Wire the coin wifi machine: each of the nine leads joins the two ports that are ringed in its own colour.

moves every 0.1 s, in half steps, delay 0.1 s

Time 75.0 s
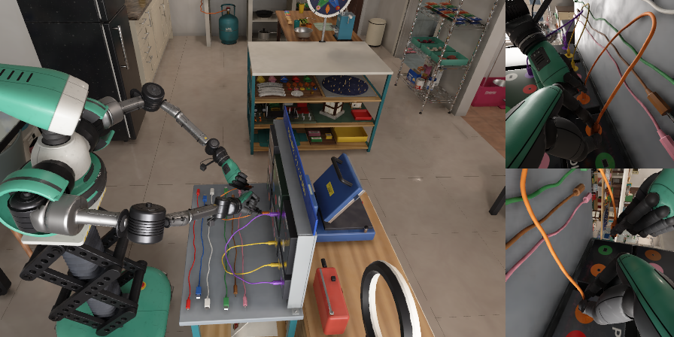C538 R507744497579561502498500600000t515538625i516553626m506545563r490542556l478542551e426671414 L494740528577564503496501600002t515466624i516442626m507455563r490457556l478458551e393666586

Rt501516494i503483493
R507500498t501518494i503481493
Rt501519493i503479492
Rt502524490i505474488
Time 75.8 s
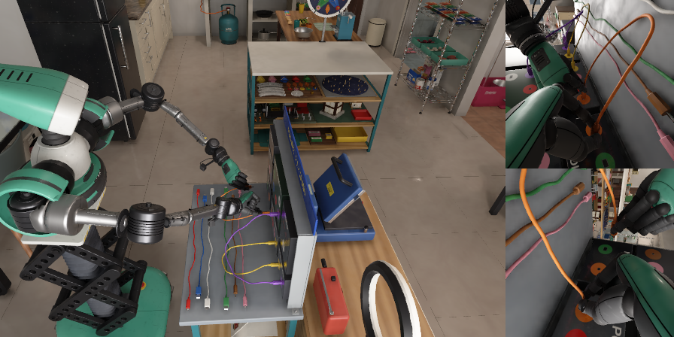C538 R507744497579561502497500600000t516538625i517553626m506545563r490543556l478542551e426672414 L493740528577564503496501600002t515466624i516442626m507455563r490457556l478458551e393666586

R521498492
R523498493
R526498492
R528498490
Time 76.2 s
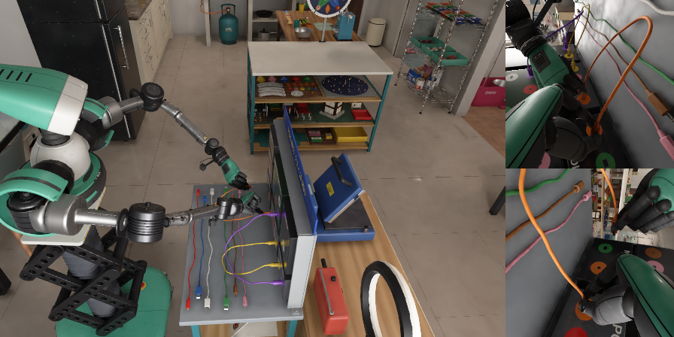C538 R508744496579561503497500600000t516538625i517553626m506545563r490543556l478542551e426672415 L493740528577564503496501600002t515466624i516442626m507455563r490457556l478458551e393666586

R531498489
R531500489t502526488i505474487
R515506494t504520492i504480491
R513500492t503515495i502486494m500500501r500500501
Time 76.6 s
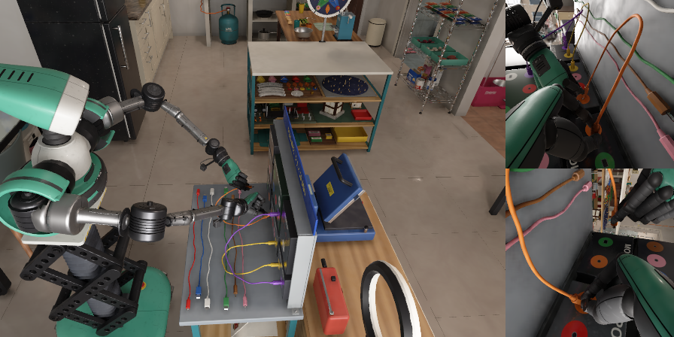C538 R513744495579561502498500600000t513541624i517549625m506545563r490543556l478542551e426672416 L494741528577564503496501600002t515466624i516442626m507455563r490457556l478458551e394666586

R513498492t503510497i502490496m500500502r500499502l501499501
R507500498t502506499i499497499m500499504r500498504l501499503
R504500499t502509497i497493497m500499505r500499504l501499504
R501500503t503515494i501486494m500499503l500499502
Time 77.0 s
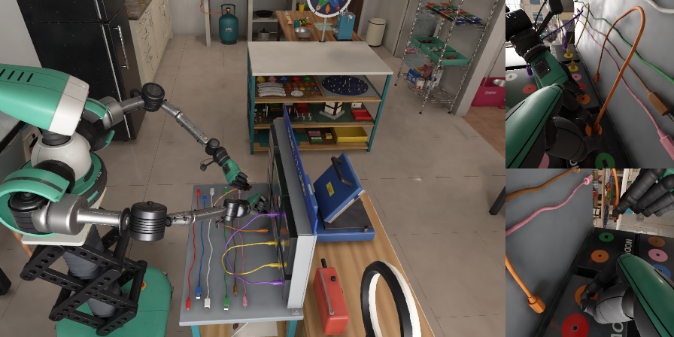C538 R515744494579561502498500600000t514541625i517551626m506544567r490541560l479541554e426673417 L494740528577564503496501600002t515466624i516442626m507455563r490457556l478458551e394666586

Rt502507498i501494498m500501498r500501498l500501498
Rt502504499i500496499m500501498r500500498l500501498
Rt501504499m500500499r500500499l501500500
Rt501504498i500496498m500499501r500500501
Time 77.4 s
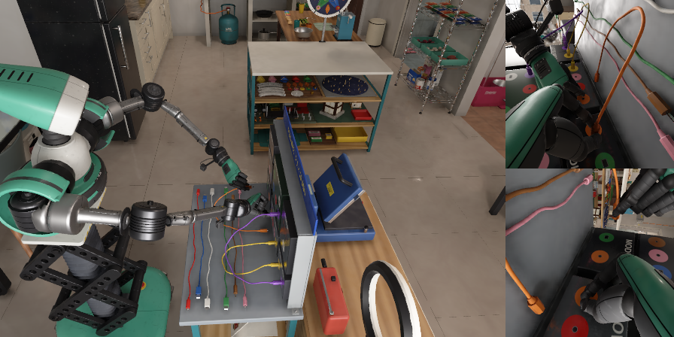C538 R515744494579561502498500600000t514540625i518551625m506544566r490542559l478541553e426673417 L494740528577564503496501600002t515466624i516442626m507455563r490457556l478458551e394666586

Rt501503498i500498499m500499502r500500502l500499502
Rt501502499i500501500m500500504r500499503l500499503
Rt501504499i500501500m500500504r500499504l500499503
Rm500500503
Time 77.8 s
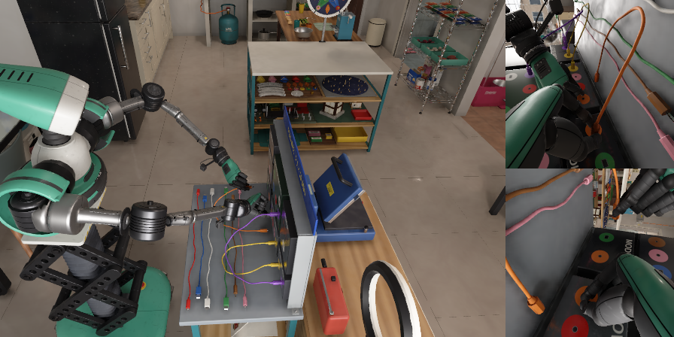C538 R515744494579561502498500600000t514538624i518549625m506544570r490541562l478539556e426673417 L494740528577564503496501600002t515466624i516442626m507455563r490457556l478458551e393666586

Rm500500502
Rt501504499
Ri500502500m500500501l501500501
Rr500500501
Rm500500501
Rt501503499
hold
hold
Rt501504499
hold
Rm500500499r500500499
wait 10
Rt501503498i500502500
hold
hold
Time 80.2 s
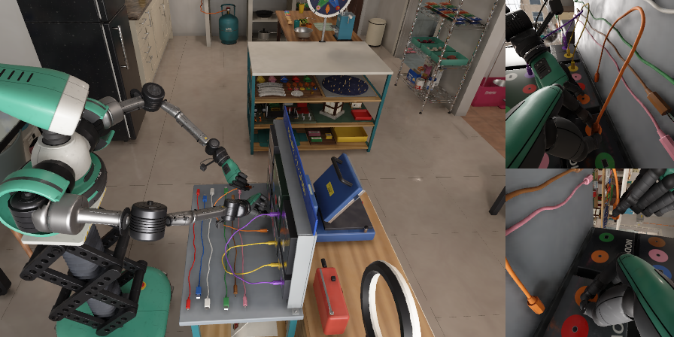C538 R515744494579561502498500600000t514538624i518549625m506543572r490541564l479539558e426673417 L494740528577564503496501600002t515466624i516442626m507455563r490457556l478458551e394666586

R480492498t501505499i501500500m500500499r500500499l500500499
R458486495t501503499i501503500
R437490486499498502500t500495500i499510502m500500501r500500501l500500501
R430502475501498504500t500488500i498518501m500500503r500500502
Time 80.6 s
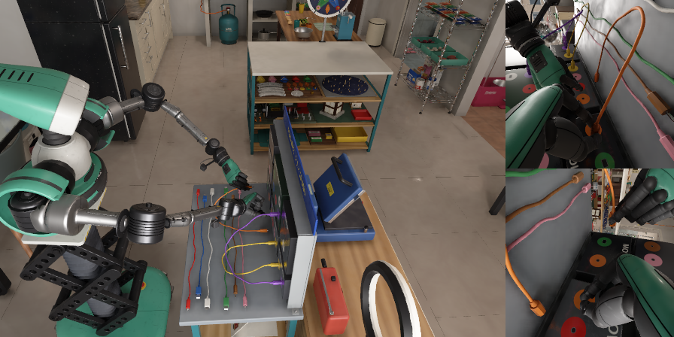C538 R507742493579561502497500600000t514537624i519550625m506543571r490541563l479539558e426669410 L494740528577564503496501600002t515466624i516442626m507455563r490457556l478458551e394666586

R457518465500498506500t500488500i498520501l500500502
R494528460500498506500t501492500i498512499r500500502
R516534470
R520534485t501500500i499500499
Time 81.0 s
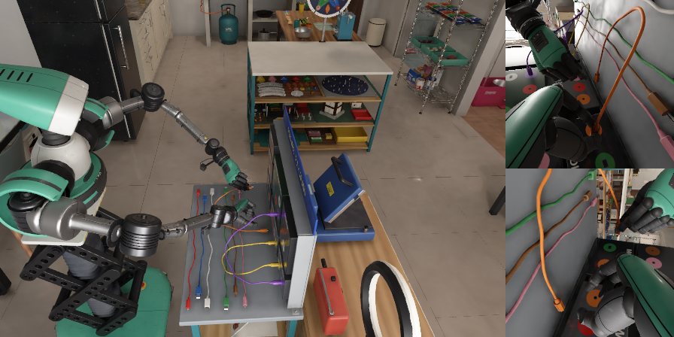C538 R503748486577564503496500600015t514526624i516568626m506544574r490541566l479539559e425672403 L494740528577564503496501600002t515466624i516442626m507455563r490457556l478458551e393666586

R512520495i499499500
Rt500501501
hold
hold
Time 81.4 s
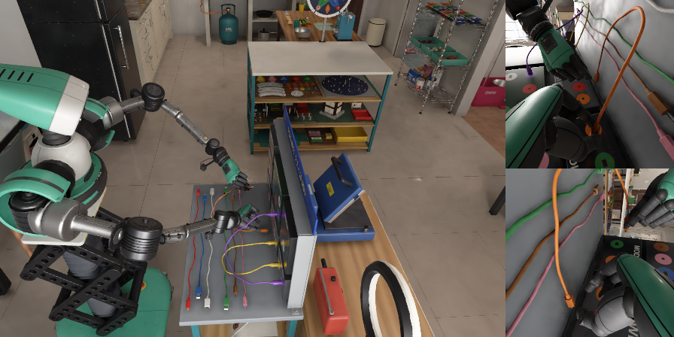C538 R505750485577564503496500600014t515527624i515567626m506544574r490541566l479539560e424675403 L494740528577564503496501600002t515466624i516442626m507455563r490457556l478458551e393666586

R500510500499498502500t500501500
R501520498
R500526500
R500524500t500501500
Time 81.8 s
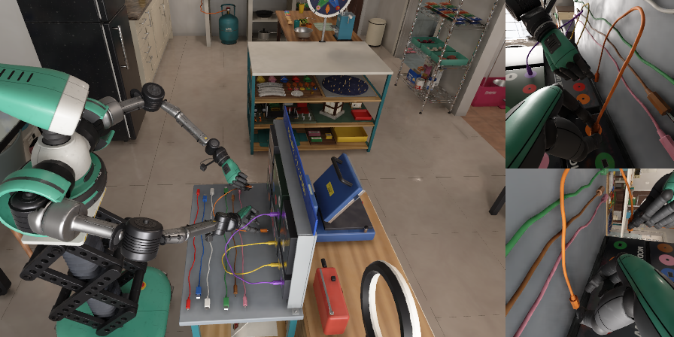C538 R505754485576565504495500600013t515527624i515567626m506544574r490541566l479539560e424677404 L494740528577564503496501600002t515466624i516442626m507455563r490457556l478458551e394666586

R498522499
R498518499t500503500i500497500
R500512500t500505500i500494500
R500508500
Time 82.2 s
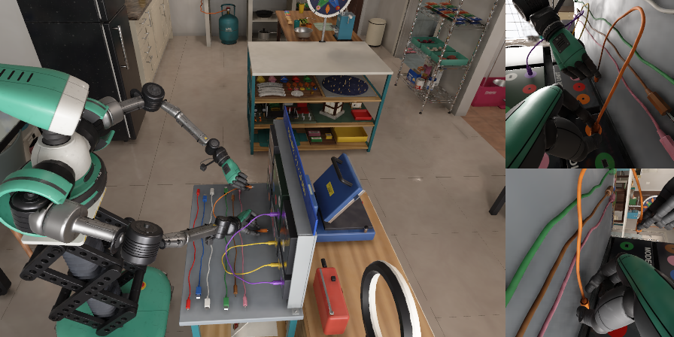C538 R505758485576565504495500600009t515530624i515565626m506544574r490541566l479539560e423681405 L494740528577564503496501600002t515466624i516442626m507455563r490457556l478458551e394666586

Rt500505500i500494500
Rt500504500i501493500
Rt500504500i501491499
Rt500505500i501490499
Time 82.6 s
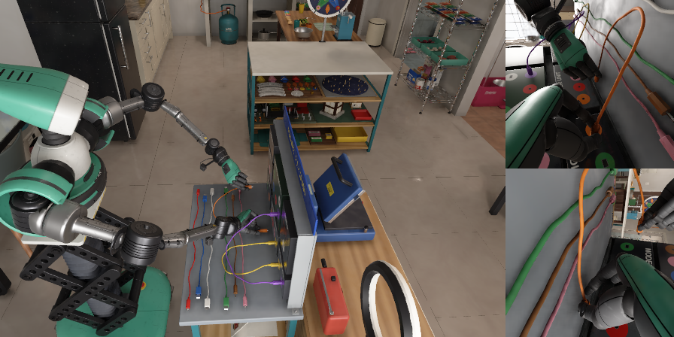C538 R505758486576564504495500600002t515535625i515561627m506544574r490541566l479539560e423682405 L494740528577564503496501600002t515466624i516442626m507455563r490457556l478458551e393666586

Rt500505500i501491499
Rt500505500
Rt500502500i501493499
Rt501506498i502488497r500500499
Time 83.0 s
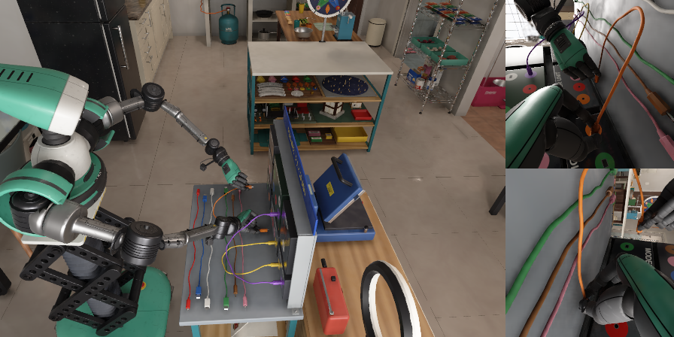C538 R505758486577564504495500600000t515539625i516557627m506544574r490541566l479539560e423682405 L494740528577564503496501600002t515466624i516442626m507455563r490457556l478458551e394666586

Rt501511496i503482494m500500497r500500497l500500497
Rt502515495i504480493l501500497
R499500497t502517494i504478492m500500497r500500497
R494488504499500502500t501519493i502476490m500500497r500500497l501501498
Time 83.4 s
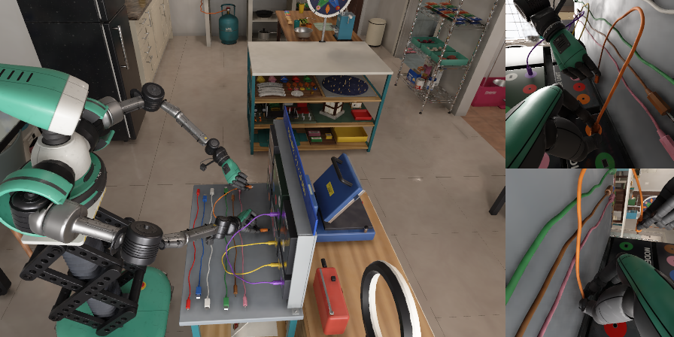C538 R505756486577564504495499600000t515539625i522553626m506544571r490541563l479539557e423681405 L494740528577564503496501600002t515466624i516442626m507455563r490457556l478458551e394666586

R491476514500500506500t502520492m500500497l501500498
R496456526500500506500i502478490m500500497r500500497l500500498
R493456534498502506500t505514495i502483493m500500497r500500497l500500498
R495462534499502504500t504509497i501488496m500500497l500500498
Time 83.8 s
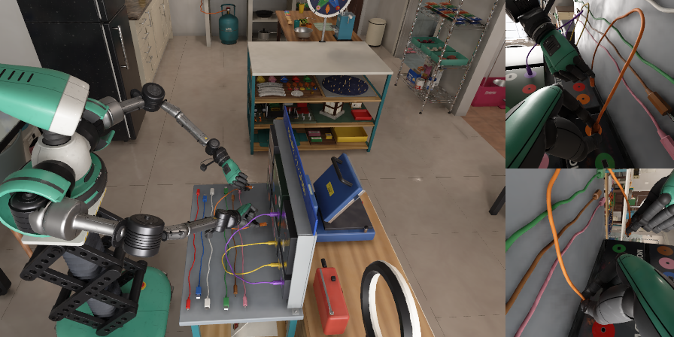C538 R503750490574567503496500600000t512540624i517553626m506544567r490540560l479540554e426672408 L494740528577564503496501600002t515466624i516442626m507455563r490457556l478458551e394666586

R498468531499502504500m500500497r500501497l500501498
R502474526m500500497l500501498
R505478518499500502500m500501498
R503488509501500503500r499501499l500501499
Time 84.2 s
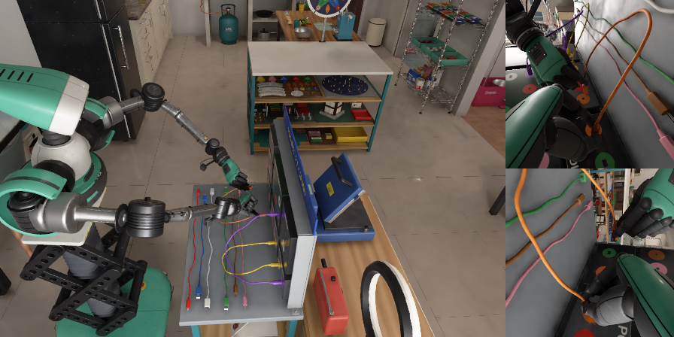C538 R503745496573568503496500600000t511538625i517552626m506544564r491541557l479541552e427665414 L494740528577564503496501600002t515466624i516442626m507455563r490457556l478458551e394666586

hold
hold
hold
R499500502499508496500
R498502506499516489500
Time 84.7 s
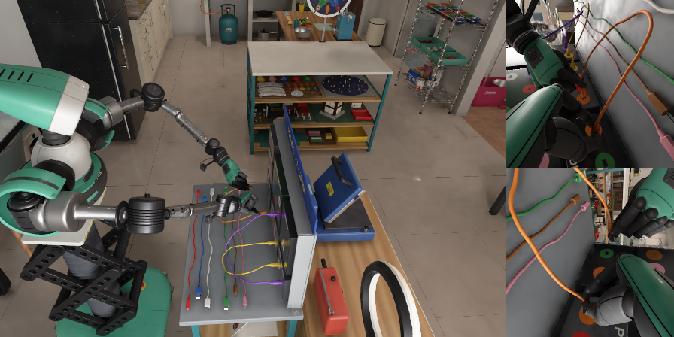C538 R504744496573569502497499600000t511538625i517552626m506545563r490542557l478541551e427665415 L494740528577564503496501600002t515466624i516442626m507455563r490457556l478458551e394666586

R497504510499520485500
R498504508499522485500
R498502508501522485500e497538503
R498502506500520487500e494542500
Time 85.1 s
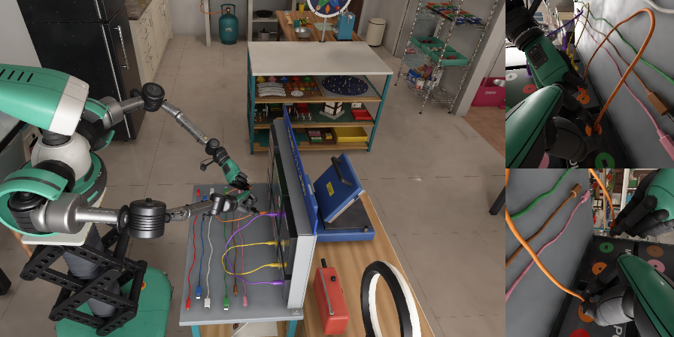C538 R504745497579561491512500599000t511538625i517552626m506545563r490542557l478541551e426671416 L494740528577564503496501600002t515466624i516442626m507455563r490457556l478458551e394666586

R499502502500512494500
hold
hold
hold
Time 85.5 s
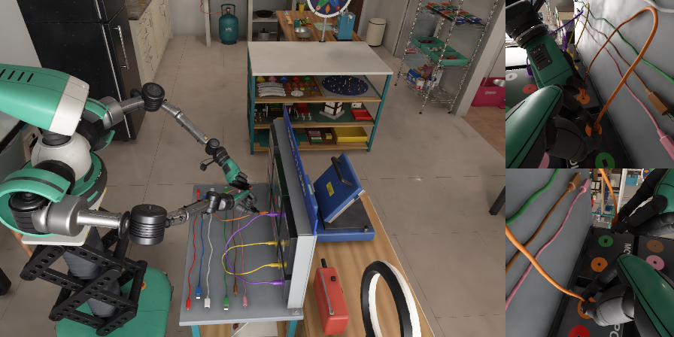C538 R504745498580558485519499598000t511538625i517552626m506545563r490542557l478541551e426675416 L494740528577564503496501600002t515466624i516442626m507455563r490457556l478458551e393666586

R506500500499502502500
R511498499
R513498500501502503500
R509498499
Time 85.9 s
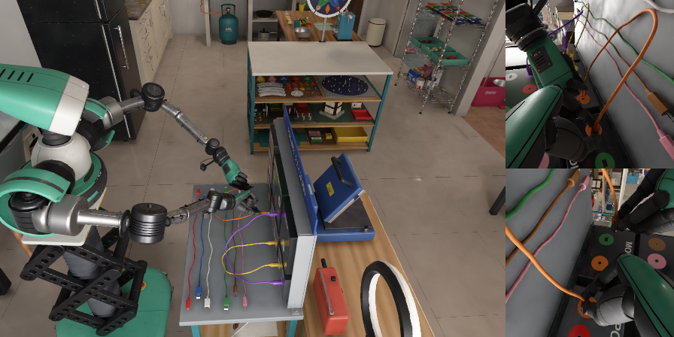C538 R505745497579559484521499598000t511538625i517552626m506545563r490542557l478541551e426674417 L494740528577564503496501600002t515466624i516442626m507455563r490457556l478458551e394666586

R508498501
R508498501
R508500501
R509500499t504513496i501487495r500501499
